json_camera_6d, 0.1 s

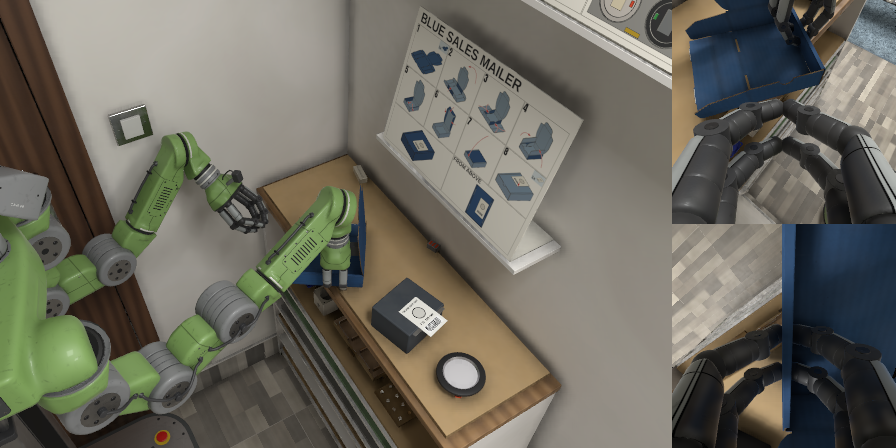R 0 136 1460, 1 68 73, 5 -73 68, 0, tips 18 -6 145, 18 10 144, -18 9 143, -18 -7 144. L -190 0 1478, 68 68 28, -40 66 -63, 0, tips 19 5 146, 18 -8 146, -18 -8 146, -18 5 146. Base. Camera 2050, 0 -69 -73
{"right": {"position": [0.000, 0.136, 1.460], "rotation": [-0.999, -0.032, 0.038, 0.049, -0.729, 0.683], "gripper": 0.000, "thumb": [0.018, -0.006, 0.145], "index": [0.018, 0.010, 0.144], "middle": [-0.018, 0.009, 0.143], "ring": [-0.018, -0.007, 0.144]}, "left": {"position": [-0.190, 0.000, 1.478], "rotation": [0.612, -0.318, -0.724, -0.400, 0.665, -0.631], "gripper": 0.000, "thumb": [0.019, 0.005, 0.146], "index": [0.018, -0.008, 0.146], "middle": [-0.018, -0.008, 0.146], "ring": [-0.018, 0.005, 0.146]}, "base": [0.000, 0.000, 0.000]}

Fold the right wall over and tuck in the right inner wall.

{"right": {"position": [0.010, 0.132, 1.463], "rotation": [-0.987, 0.125, -0.102, -0.160, -0.690, 0.706], "gripper": 0.000, "thumb": [0.018, 0.021, 0.127], "index": [0.018, -0.029, 0.116], "middle": [-0.018, -0.028, 0.117], "ring": [-0.018, 0.030, 0.116]}, "left": {"position": [-0.191, 0.000, 1.478], "rotation": [0.612, -0.318, -0.724, -0.401, 0.664, -0.630], "gripper": 0.000, "thumb": [0.019, 0.003, 0.144], "index": [0.018, -0.003, 0.145], "middle": [-0.018, -0.003, 0.144], "ring": [-0.018, 0.001, 0.145]}, "base": [0.000, 0.000, 0.000]}
